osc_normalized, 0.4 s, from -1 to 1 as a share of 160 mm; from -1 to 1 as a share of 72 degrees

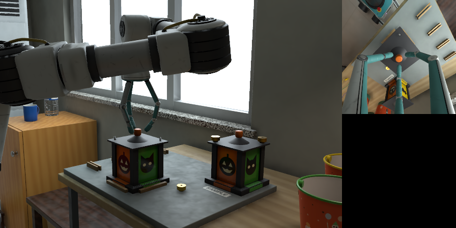R 429 -132 987, 4 1 -100, 97 24 4, 41, tips 0 -27 199, 23 14 199, -23 14 199. Base. Camera -244 -946 1224, 70 70 -18, 71 -71 1

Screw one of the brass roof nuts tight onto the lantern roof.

[0.312, 0.102, 0.142, 0.002, 0.017, -0.333, 0.53, 0.000, 0.000, 0.000, 0.000, 0.000, 0.000, 0.000, 0.000, 0.000, 0.000, 0.000, 0.000]
